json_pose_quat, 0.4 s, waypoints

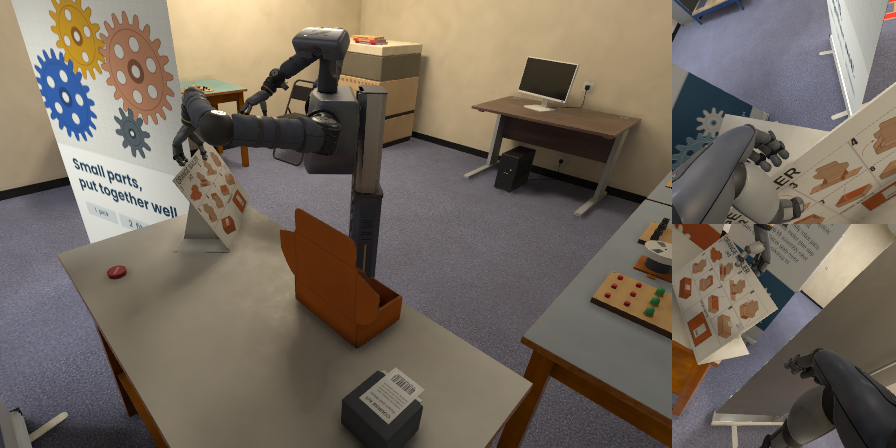R 359 -331 1082, 11 8 -99, 81 57 14, 96, tips 15 -12 123, 21 106 124, 4 106 126, -12 107 121, -28 101 104. L 520 76 1050, -34 2 -94, -94 6 34, 49, tips 15 -14 124, 21 -79 125, 5 -77 125, -13 -77 122, -28 -79 110. Base. Camera 96 1446 1559, -6 -87 -49, -100 5 3
{"right": {"position": [0.359, -0.331, 1.082], "rotation": [0.032, 0.462, 0.884, 0.063], "gripper": 0.096, "thumb": [0.015, -0.012, 0.123], "index": [0.021, 0.106, 0.124], "middle": [0.004, 0.106, 0.126], "ring": [-0.012, 0.107, 0.121], "little": [-0.028, 0.101, 0.104]}, "left": {"position": [0.520, 0.076, 1.050], "rotation": [0.119, 0.674, -0.718, -0.126], "gripper": 0.049, "thumb": [0.015, -0.014, 0.124], "index": [0.021, -0.079, 0.125], "middle": [0.005, -0.077, 0.125], "ring": [-0.013, -0.077, 0.122], "little": [-0.028, -0.079, 0.110]}, "base": [0.000, 0.000, 0.000]}

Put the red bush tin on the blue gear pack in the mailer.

{"right": {"rotation": [0.032, 0.462, 0.884, 0.060], "index": [0.021, 0.105, 0.125], "ring": [-0.012, 0.106, 0.121], "little": [-0.028, 0.104, 0.102]}, "left": {"position": [0.521, 0.076, 1.052], "gripper": 0.050, "index": [0.021, -0.080, 0.125], "middle": [0.005, -0.079, 0.125], "ring": [-0.013, -0.080, 0.122], "little": [-0.027, -0.082, 0.110]}, "base": [0.000, 0.000, -0.001]}
